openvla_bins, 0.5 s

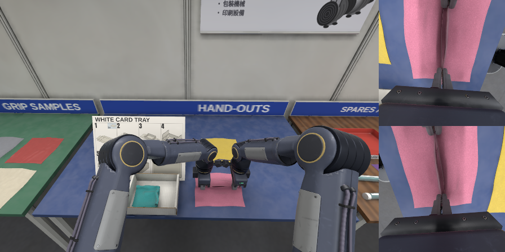R 199 268 783, 0 79 61, 2 -61 79, 2. L 59 268 785, 0 80 60, -2 60 -80, 3. Base. Camera 1511, 0 -80 -61

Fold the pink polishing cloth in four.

127 110 120 128 126 127 0 128 110 120 128 128 128 0 128 128 128
